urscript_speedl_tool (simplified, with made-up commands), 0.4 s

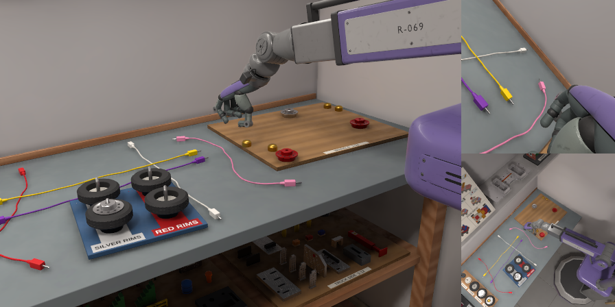R -4 371 1110, 0 100 -1, -77 0 63, 16, tips 17 23 104, 17 72 105, 7 36 86, -9 32 78, -19 32 70. Base. Camera 447, -1 37 93, 100 3 0

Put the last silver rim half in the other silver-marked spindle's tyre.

speedl(in_tool([-0.234, 0.032, 0.005, 0.00, -0.01, 0.12]), a=5)
rq_move(212)
set_thumb([0.000, 0.000, 0.000])
set_index([0.000, 0.000, 0.000])
set_middle([0.000, 0.000, 0.000])
set_ring([0.000, 0.000, 0.000])
set_little([0.000, 0.000, 0.000])
set_base([0.000, 0.000, 0.000])
